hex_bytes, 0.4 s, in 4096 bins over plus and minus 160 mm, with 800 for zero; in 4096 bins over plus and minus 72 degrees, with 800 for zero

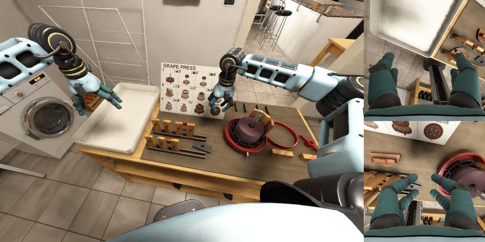R 177 417 413, 3 100 0, 100 -3 -1, 25, tips 19 -21 131, 19 21 131, -19 20 130, -19 -21 131. L -313 333 335, 0 100 0, 97 0 25, 112, tips 19 66 131, 19 -66 131, -19 -66 131, -19 66 131. Base. Camera 1463, 0 79 62, 100 0 0

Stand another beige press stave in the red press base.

74640F845811811300C678008008008008008008008008008008008007FF7FC800800800800000800800800800800800800800800800800800800800800
